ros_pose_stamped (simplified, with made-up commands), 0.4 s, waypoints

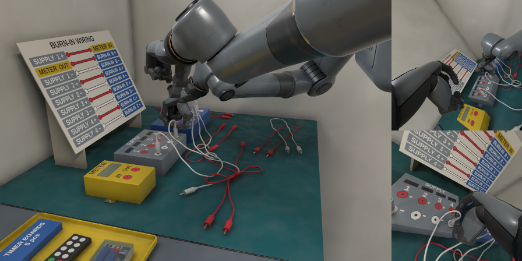R 579 -142 72, 5 1 -100, 94 -35 4, 0, tips 15 34 107, 25 55 105, 6 44 68, -13 40 61. L 500 119 261, 31 -33 -89, -63 64 -45, 7, tips 17 -30 108, 25 -63 109, 6 -44 75, -13 -40 66. Base. Camera 252 762 424, 26 -90 -35, -96 -28 0
right_pose: {position: {x: 0.5793, y: -0.1422, z: 0.0716}, orientation: {x: 0.821, y: 0.571, z: 0.022, w: 0.009}}
right_gripper: {position: 0.0000}
right_thumb: {thumb_x: 0.0155, thumb_y: 0.0339, thumb_z: 0.1066}
right_index: {index_x: 0.0247, index_y: 0.0548, index_z: 0.1052}
right_middle: {middle_x: 0.0056, middle_y: 0.0441, middle_z: 0.0684}
right_ring: {ring_x: -0.0133, ring_y: 0.0404, ring_z: 0.0606}
left_pose: {position: {x: 0.5001, y: 0.1188, z: 0.2612}, orientation: {x: -0.367, y: 0.901, z: -0.215, w: 0.082}}
left_gripper: {position: 0.0072}
left_thumb: {thumb_x: 0.0174, thumb_y: -0.0299, thumb_z: 0.1079}
left_index: {index_x: 0.0254, index_y: -0.0631, index_z: 0.1091}
left_middle: {middle_x: 0.0056, middle_y: -0.0441, middle_z: 0.0750}
left_ring: {ring_x: -0.0131, ring_y: -0.0403, ring_z: 0.0665}
base: {forward: 0.0000, left: 0.0000, turn_left: 0.000}

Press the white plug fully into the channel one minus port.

right_pose: {position: {x: 0.5784, y: -0.1436, z: 0.0504}, orientation: {x: 0.816, y: 0.578, z: 0.015, w: 0.007}}
right_thumb: {thumb_x: 0.0202, thumb_y: 0.0535, thumb_z: 0.0966}
right_index: {index_x: 0.0237, index_y: 0.0416, index_z: 0.0984}
right_middle: {middle_x: 0.0056, middle_y: 0.0442, middle_z: 0.0634}
right_ring: {ring_x: -0.0132, ring_y: 0.0415, ring_z: 0.0576}
left_pose: {position: {x: 0.5020, y: 0.1187, z: 0.2603}, orientation: {x: -0.370, y: 0.901, z: -0.214, w: 0.080}}
left_gripper: {position: 0.0081}
left_thumb: {thumb_x: 0.0173, thumb_y: -0.0299, thumb_z: 0.1079}
left_index: {index_x: 0.0256, index_y: -0.0643, index_z: 0.1090}
left_middle: {middle_x: 0.0056, middle_y: -0.0439, middle_z: 0.0747}
left_ring: {ring_x: -0.0132, ring_y: -0.0406, ring_z: 0.0664}
base: {forward: 0.0001, left: 0.0000, turn_left: 0.000}
